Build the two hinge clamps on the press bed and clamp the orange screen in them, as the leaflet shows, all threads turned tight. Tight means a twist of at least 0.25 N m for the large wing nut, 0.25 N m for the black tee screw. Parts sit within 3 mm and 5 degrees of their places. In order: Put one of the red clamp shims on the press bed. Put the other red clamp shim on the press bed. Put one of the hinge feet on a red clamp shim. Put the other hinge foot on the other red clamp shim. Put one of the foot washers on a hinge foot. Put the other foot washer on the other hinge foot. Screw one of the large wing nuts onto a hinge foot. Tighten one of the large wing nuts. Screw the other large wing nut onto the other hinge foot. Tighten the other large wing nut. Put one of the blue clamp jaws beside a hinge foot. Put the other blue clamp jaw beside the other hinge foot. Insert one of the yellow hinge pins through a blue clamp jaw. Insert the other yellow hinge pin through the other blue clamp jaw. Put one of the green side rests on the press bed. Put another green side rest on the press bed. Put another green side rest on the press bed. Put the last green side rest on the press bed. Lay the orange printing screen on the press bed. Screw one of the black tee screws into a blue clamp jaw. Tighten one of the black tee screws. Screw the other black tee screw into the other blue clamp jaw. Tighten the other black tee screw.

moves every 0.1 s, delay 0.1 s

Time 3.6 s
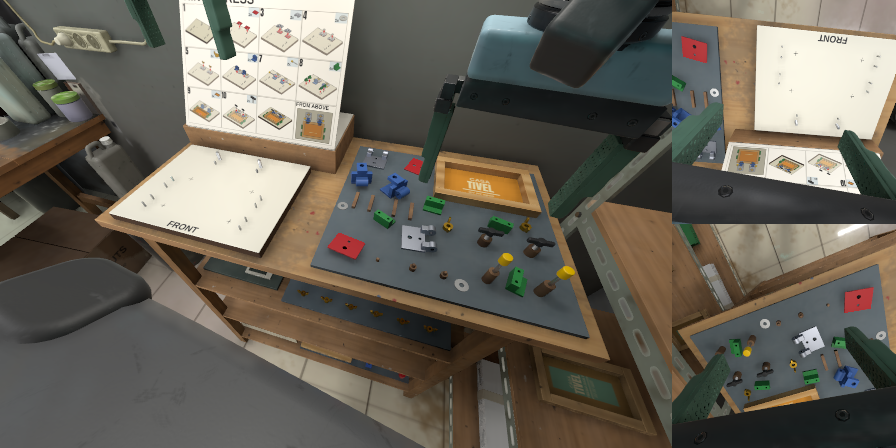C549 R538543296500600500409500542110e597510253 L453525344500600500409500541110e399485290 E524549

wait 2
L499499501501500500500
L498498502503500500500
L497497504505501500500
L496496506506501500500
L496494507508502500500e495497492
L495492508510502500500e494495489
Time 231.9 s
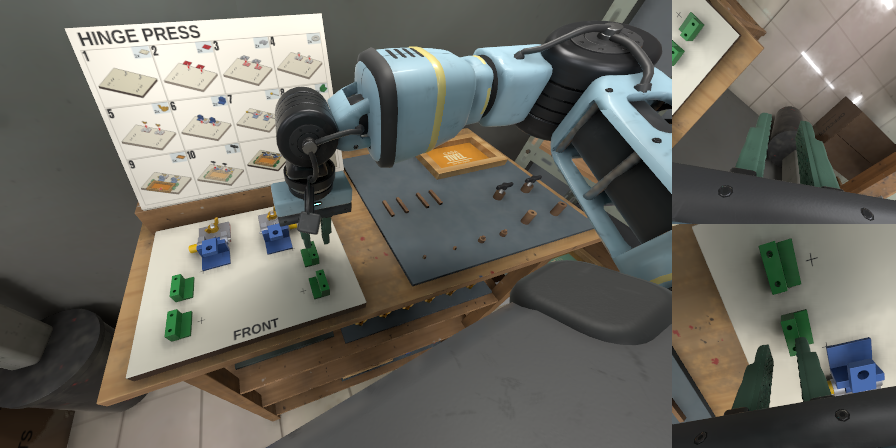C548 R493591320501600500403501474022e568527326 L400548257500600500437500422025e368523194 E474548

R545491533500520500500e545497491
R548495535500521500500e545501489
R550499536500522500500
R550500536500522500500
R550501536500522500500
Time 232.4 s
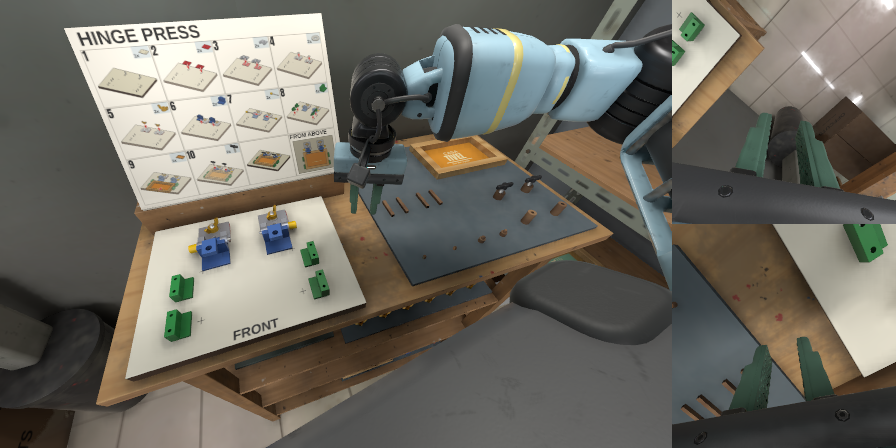C548 R516588337500600500400500510025e591527321 L400548257500600500437500422025e368523193 E474548

R550501536500522499503
R550501536500522499500e525504487
R549501536500522500500e521503488
R549501536500521500500e518504489
R550501536500522499503e514504491
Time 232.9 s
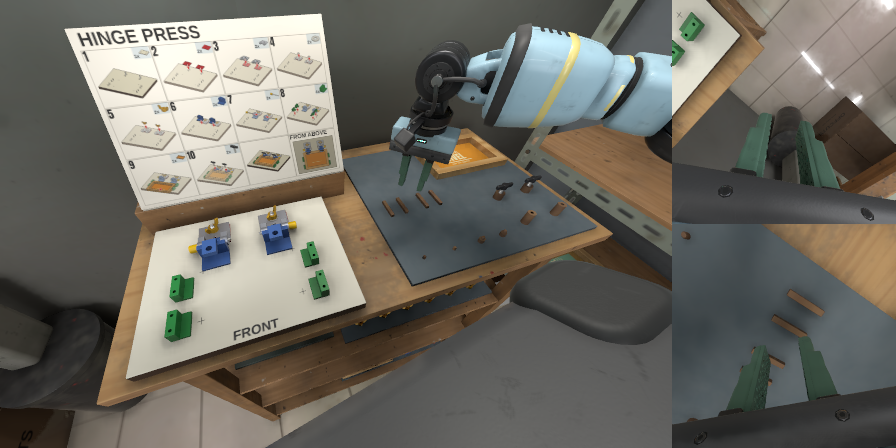C548 R543588356500600499413500549028e606531314 L400548257500600500437500422025e368523193 E474548

R550500536501522499500
R549501536501522499500
R549502535500521500500
R547502534500520500500
R542505531501518500500
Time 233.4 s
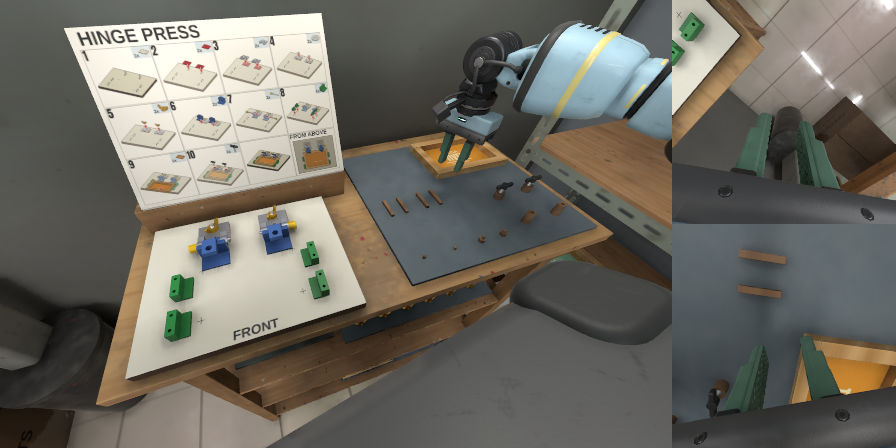C548 R570589375500600499440501580031e611533312 L400548257500600500437500422025e368523193 E474548

R535507527501516499500
R530510523500514499500e489502508
R524511519501511500500e489501509
R518509514501508500500
R511505509501505499500
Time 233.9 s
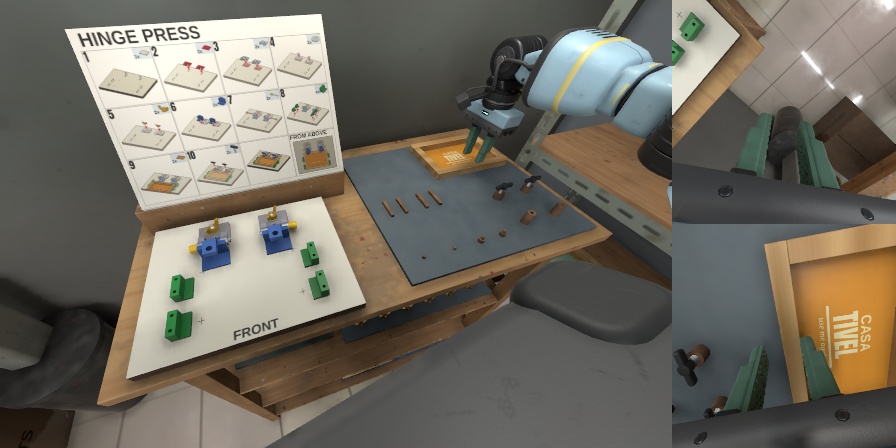C548 R589593389500600499465501594031e606535315 L400548257500600500437500422025e368523193 E474548

R505502505
R501501502500501500500
hold
hold
hold
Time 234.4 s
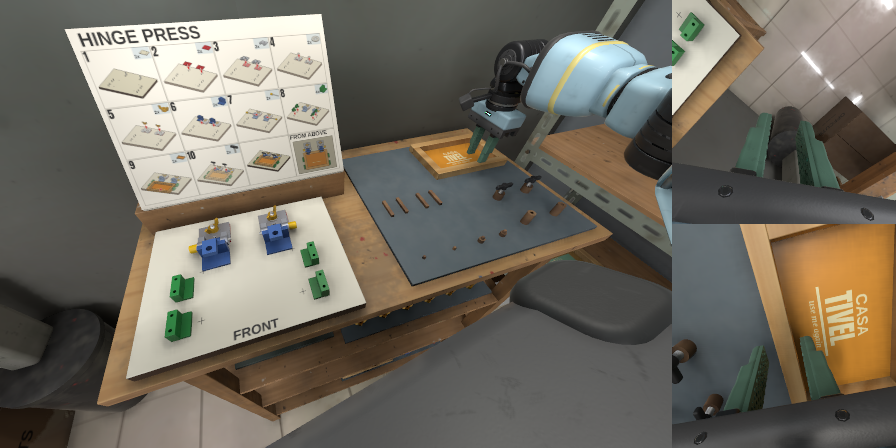C548 R592595392500600499470501595031e604536316 L400548257500600500437500422025e368523193 E474548

hold
R500504500
R500508500
R500513499
R500515499
R500514500
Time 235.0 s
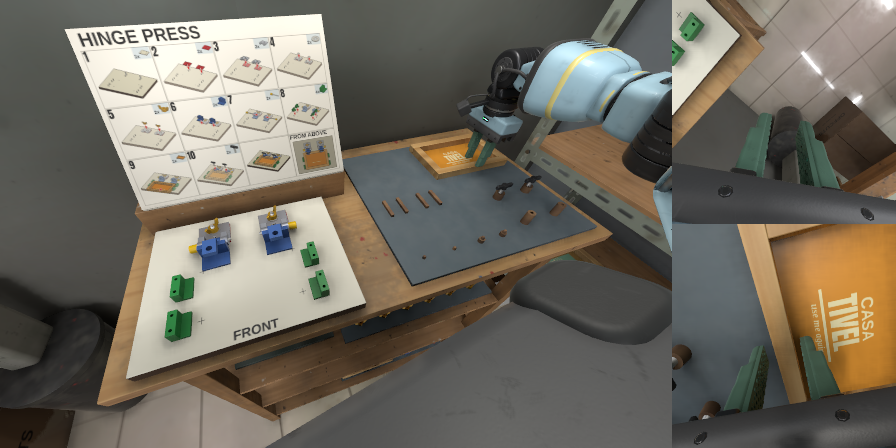C548 R592599391500600499470501595031e604537316 L400548257500600500437500422025e368523193 E474548

R500512500
R500509500
R500506500
hold
hold
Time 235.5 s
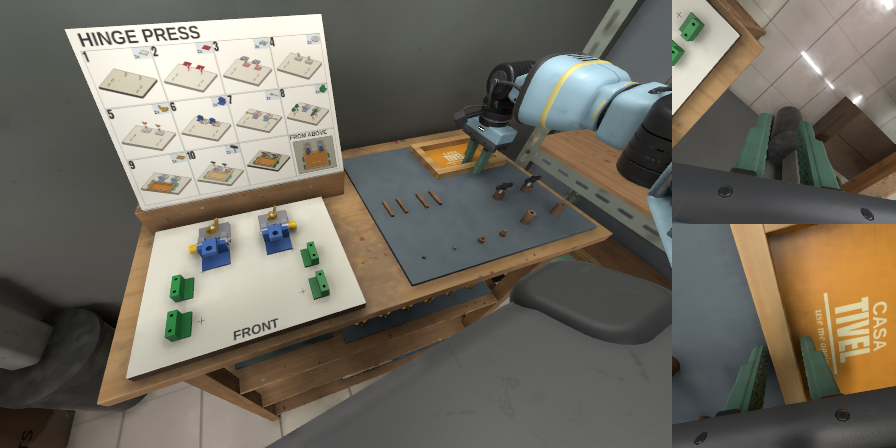C548 R592604391500600499470501595031e604539317 L400548257500600500437500422025e368523193 E474548

hold
R500500500500500500468
hold
hold
hold
hold
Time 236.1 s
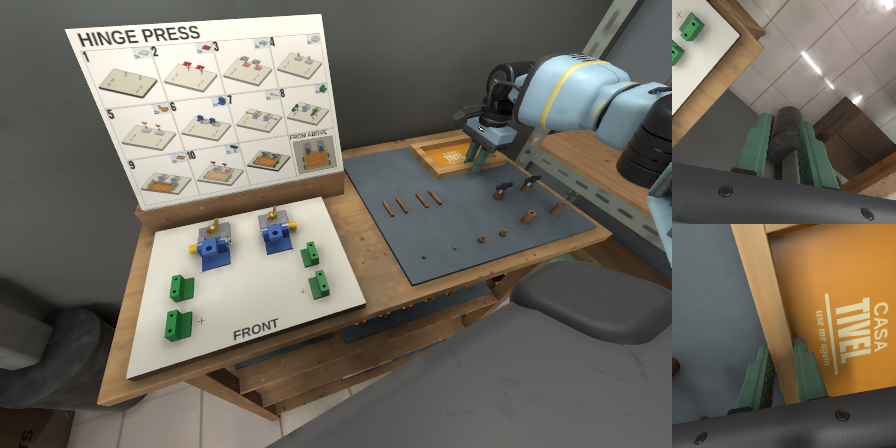C548 R592604391500600499470501595019e604539317 L400548257500600500437500422025e368523193 E474548

hold
R500493500
R499486499
R494486493
R489489484
R482489471
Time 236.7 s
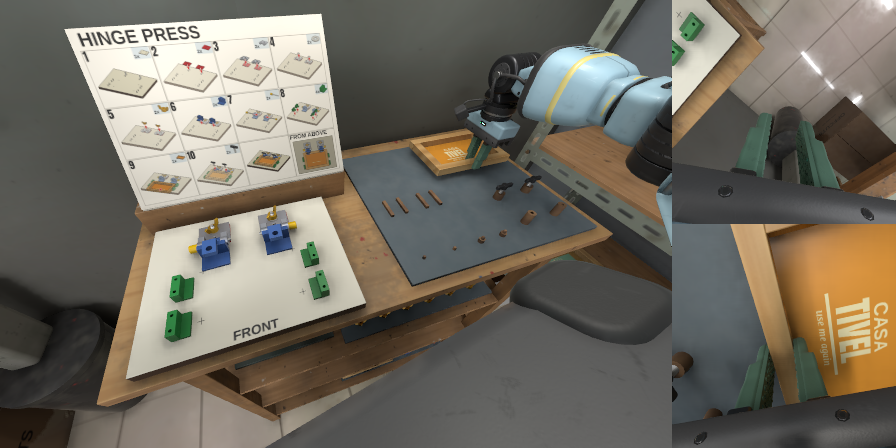C548 R590600389501600499470501595019e605538316 L400548257500600500437500422025e368523193 E474548

R475487462
R469485454500500500500
R465483449500500499500
R465483448
R464483447e512496487
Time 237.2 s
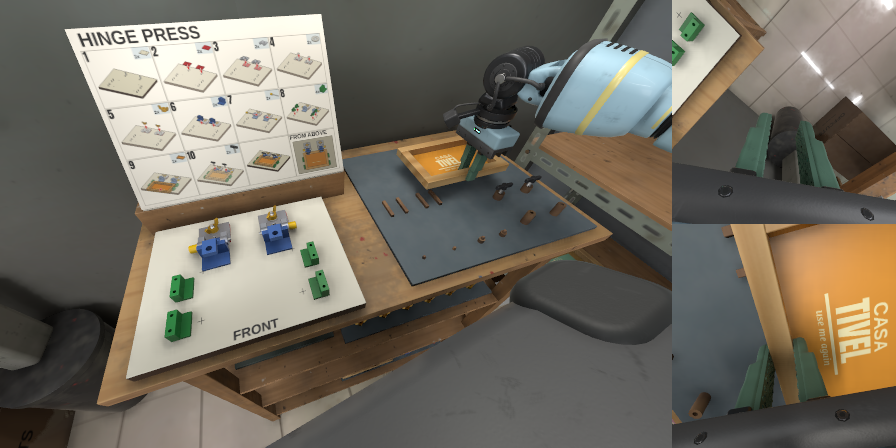C548 R575592366502600500470501595019e618536306 L400548257500600500437500422025e368523193 E474548

R463484449e505493493
R460485451
R455489455500500499500
R449491461
R445494465
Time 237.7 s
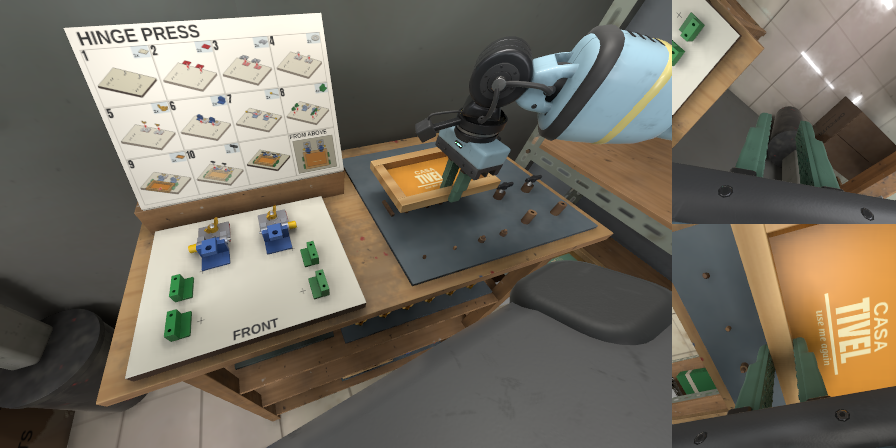C548 R553584341503600501470500595019e620533303 L400548257500600500437500422025e368522194 E474548

R443496467e464483525
R442496468500499500500e457481526
R442496468e451482525
R442496468500500500500e447484523
R443496467e443483519
